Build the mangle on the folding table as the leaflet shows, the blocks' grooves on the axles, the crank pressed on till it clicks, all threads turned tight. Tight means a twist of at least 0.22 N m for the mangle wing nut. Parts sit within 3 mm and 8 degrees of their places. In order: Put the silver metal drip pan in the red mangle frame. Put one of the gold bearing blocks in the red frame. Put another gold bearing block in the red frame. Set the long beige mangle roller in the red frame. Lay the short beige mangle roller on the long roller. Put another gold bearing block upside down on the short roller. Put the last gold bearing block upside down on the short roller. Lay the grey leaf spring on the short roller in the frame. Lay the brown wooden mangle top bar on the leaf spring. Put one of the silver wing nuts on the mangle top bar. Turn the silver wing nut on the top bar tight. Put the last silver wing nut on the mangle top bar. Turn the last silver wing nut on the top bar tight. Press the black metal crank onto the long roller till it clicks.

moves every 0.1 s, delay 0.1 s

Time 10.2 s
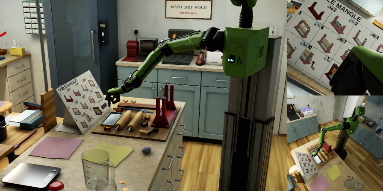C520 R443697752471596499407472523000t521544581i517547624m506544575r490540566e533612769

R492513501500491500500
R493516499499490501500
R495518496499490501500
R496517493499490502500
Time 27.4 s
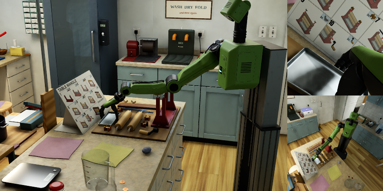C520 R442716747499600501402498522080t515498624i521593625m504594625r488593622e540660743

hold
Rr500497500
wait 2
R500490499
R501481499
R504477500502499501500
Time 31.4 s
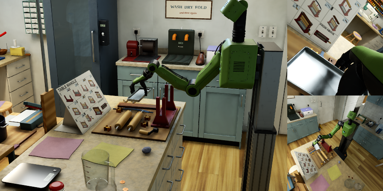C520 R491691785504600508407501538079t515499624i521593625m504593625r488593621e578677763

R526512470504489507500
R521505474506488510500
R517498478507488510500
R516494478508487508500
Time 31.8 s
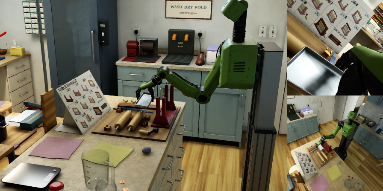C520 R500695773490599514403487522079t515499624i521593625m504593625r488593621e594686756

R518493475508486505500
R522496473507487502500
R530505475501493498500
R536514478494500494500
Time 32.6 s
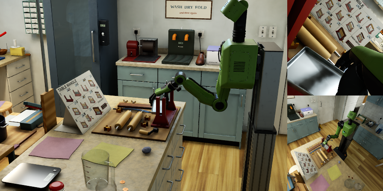C520 R523701757492599509401491513079t515499624i521593625m504593625r488593621e615692745

R516510498494508496500
R512507499496506497500
R506503500498503498500
hold
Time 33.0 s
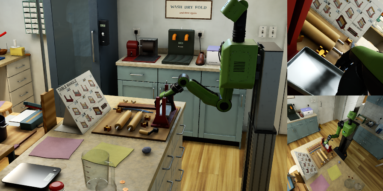C520 R530706756498600501403498524079t515499624i521593625m504593625r488593621e619692746

hold
R492492501500500504500
R483484503501501508500
R476475505501501512500
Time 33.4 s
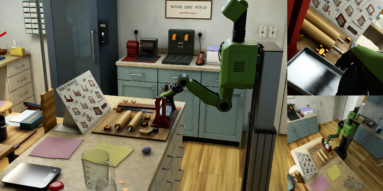C520 R527704756494600501403494524079t515499624i521593625m504593625r488593621e617692746

R471469506502501514500
R471463506502501515500
R473459506502501515500
R477456506503500514500
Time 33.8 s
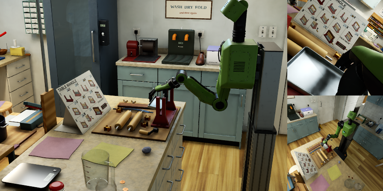C520 R515690759475597504407475525079t515499624i521593625m504593625r488593621e609691749

R482454505503500511500
R492455503503500505500t501524500i499485501m501493500r499496500
R502459499502500500500
R510469494500499495500
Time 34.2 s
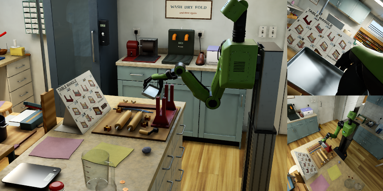C520 R509671761464593508410463523079t515499624i521593625m505593625r488593621e597688752

R514478490498499492500
R516485492498500492500
R515490495498500492500
R510497497498500493500
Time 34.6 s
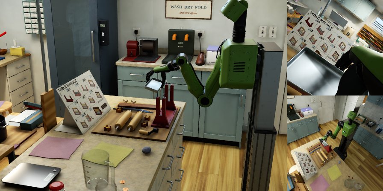C520 R515663758473596506407472524079t515498624i520593626m505593625r487593621e588685751

R504502498498500494500
R500503499499500496500
hold
R500500499
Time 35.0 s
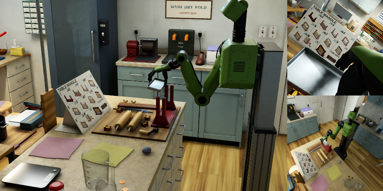C520 R517663757480598504405479524079t515498624i520593626m505593625r487593621e586684751

hold
Rt499524500m500494500r501496500
B500500508
B500500518
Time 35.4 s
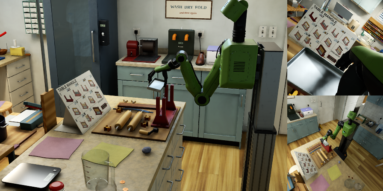C520 R516663757480598504405480524079t515498624i520593626m504593625r488593621e586684750

B500500522
B500500514
hold
hold
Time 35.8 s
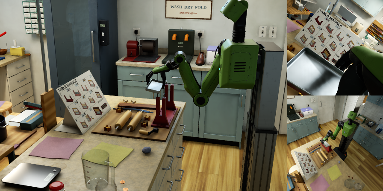C520 R514663751480598503404480520079t515498624i520593626m504593625r488593621e583684748

hold
hold
hold
R501497507503501502500
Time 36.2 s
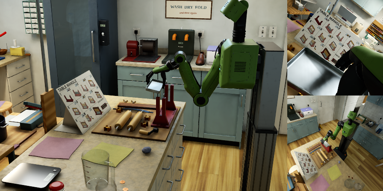C520 R514663752480598503404480520079t515498624i520593626m504593625r488593621e583684748

R501497515505502505500
R496505521506502506500
R489515522506502506500
R487523516504501506500
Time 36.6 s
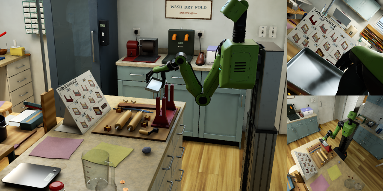C520 R512666760473596511406471520079t515498624i520593626m504593625r488593621e590686755

R489528509502500506500
R495535502500499504500
R501540497498499501500
R511543493496500496500
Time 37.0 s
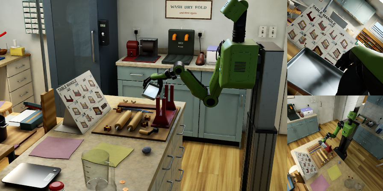C520 R509680762468594511408466520079t515498624i520593626m504593625r488593621e604689756

R519542492496501491500
R526539492496501488500
R529535492496501487500
R529529493497501488500
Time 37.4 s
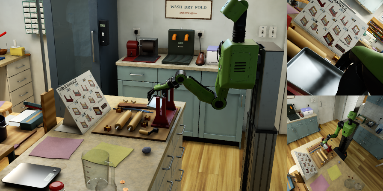C520 R519697758483598506404482522079t515498624i520593626m504593625r488593621e614691752

R526523494497501489500
R520517496498501491500
R515512497499501493500
R508506498
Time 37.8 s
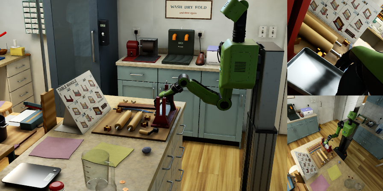C520 R529705756496600503403496524079t515498624i520593626m504593625r488593621e620691750

hold
hold
R500499500
R499499500500500499500
R497498500501498497500
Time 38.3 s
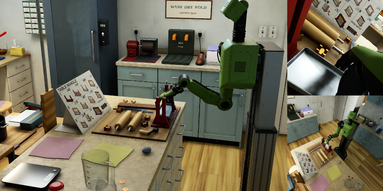C520 R529706756498600503403497524079t515498624i520593626m504593625r488593621e620691750

R491495500502497496500
R477486503503497499500
R464477506503497504500
R459470508503498508500
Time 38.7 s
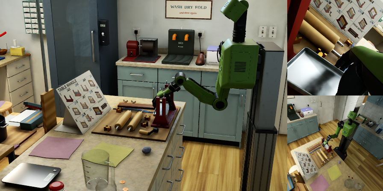C520 R521701758498600506402497520079t515498624i520593626m504593625r488593621e608691751

R462464508503499510500
R469458506503499511500
R475453503502500512500
R485449500501500512500
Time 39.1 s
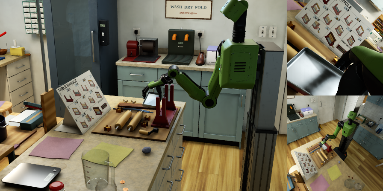C520 R506684760483598510403481518079t515498624i520593626m504593625r488593621e594687753

R496448497501500511500
R511451494499501508500
R522457491498502504500
R527468492498502500500
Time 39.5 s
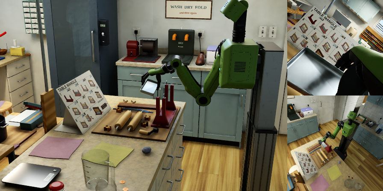C520 R509663758472595510407470520079t515498624i520593626m504593625r488593621e586684753

R524478495499501497500
R514482500500501498500
R505483503501501501500
R501488503501500501500
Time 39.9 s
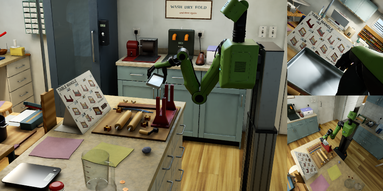C520 R515655757472596510407471521079t515498624i520593626m504593625r488593621e581682755

R500495501501500500500
Rt498524500i501485500r500496500
hold
hold
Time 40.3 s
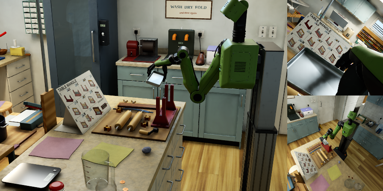C520 R515654758472596511407471521079t514498624i521592626m504593625r488593621e580681755

hold
B500500496
Rt501524501i500486501 B500500485
B500500474
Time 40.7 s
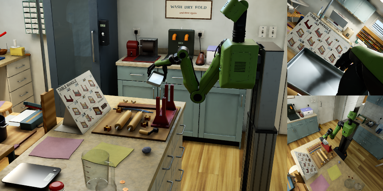C520 R516654760473596511407471523079t513498624i521592626m505593625r488593621e581681756

B500500474
hold
hold
Rt502525500i499486500
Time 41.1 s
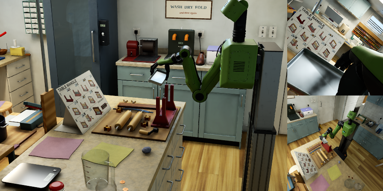C520 R520654765473596512408471527079t514498624i521592626m505593625r488593621e584681758

hold
hold
hold
R507506496500499497500
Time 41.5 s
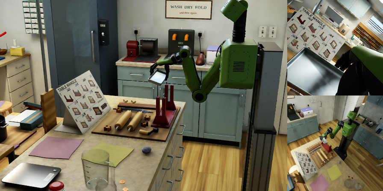C520 R519654765473596512408471527079t515498624i521592626m504593625r488593621e584681758

R513513491501496494500
R515520484501493492500
R514523480501491491500
R515527483499493491500
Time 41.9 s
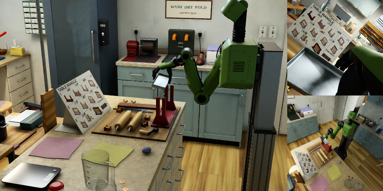C520 R525662759482598511404480518079t515498624i521592626m504593625r488593621e588684752

R515529489496498491500
R510526495493504492500
R505524499492508493500
R500532500495506494500
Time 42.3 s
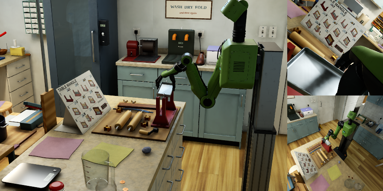C520 R530673756494600503403493522079t515498624i521592626m504593625r488593621e595688749

R499542500498502496500
R499548500499500498500
R500547500
R500542500
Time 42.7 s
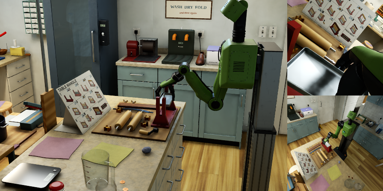C520 R530692756498600501403498524079t515498624i521592626m504593625r488593621e610691746

R500536500
R500528500
R500520500500500500500
R500510500
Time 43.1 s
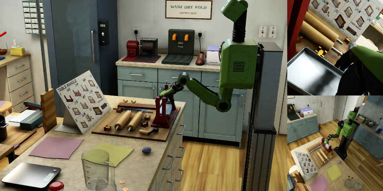C520 R530705756498600501403498524079t515498624i521592626m504593625r488593621e618692745

hold
hold
R500499499
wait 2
R499505499500500500500
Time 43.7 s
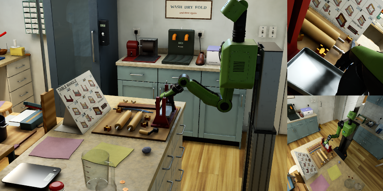C520 R530706756498600501403498524079t515498624i521592626m504593625r488593621e619692745

R498511498499500500500
R499513498
R499511499499501499500
R500509499
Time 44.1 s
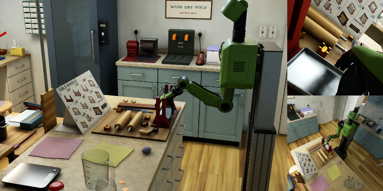C520 R529711755499600499403499524079t515498624i521592626m504593625r488593621e620692744

R499506500500500500500
R500503500
hold
hold
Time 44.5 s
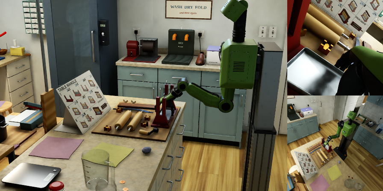C520 R529713755499600499403499524080t515498624i521593626m504593625r488593621e621692743

R500500500t500512501i500493501m500497500r500498500
Rt499500500i500499500m500499500r500500501
Rt500499500i500502500m500502500r500502500
Rt500498500i500503500m500503500r500503500
Rt500497500i500504500m500504500r500504499
Rt500493500i500508500m500509500r500510500
Rt500493499i500508499m500509500r500510500
Rt500496499i500506499
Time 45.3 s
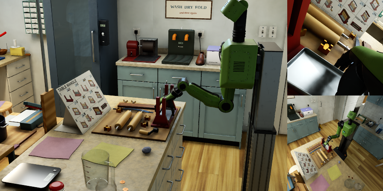C520 R529713755499600499403499524095t515491624i521601625m504600626r488601621e621692743

Rr500503500
hold
hold
hold
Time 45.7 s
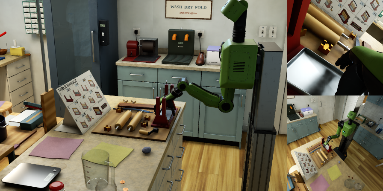C520 R529713755499600499403499524096t515489623i521605625m504605625r488606621e621692743

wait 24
R500491500
R500483500
R500481500
R501485500
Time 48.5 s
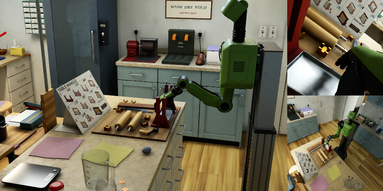C520 R529707755499600499403499524096t515489623i521605625m504605625r488606621e618692744

R501491500
R500497500
hold
hold
hold
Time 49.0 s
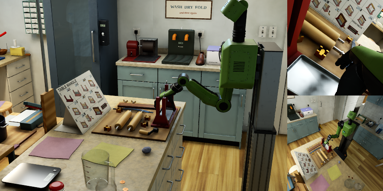C520 R529705755499600499403499524096t515489623i521605625m504605625r488606621e617692744

Rm500497500r500499500
Ri498501499m499479496r500484501
Ri496501499m500453481r500453491
Rt500499500i495501499m502446458r502437463
Rm503462455r502453450
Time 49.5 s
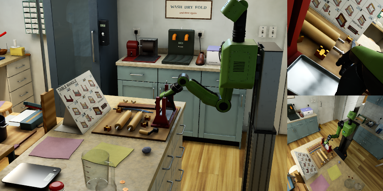C520 R529705755499600499403499524079t515488623i517605624m504559607r488560612e617692744

Rm502484469r502480455
Ri499500500
Rm500499496
Rr500500497
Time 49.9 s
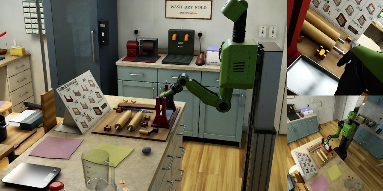C520 R529705755499600499403499524072t515488623i515606624m506544576r490540567e617692744

Rm500500498
Rm500500499
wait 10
R494492505502500504500t500506502i500488502
R487484511504500508500t500512502i500482502
R483479520507500511500t500511501i500484501
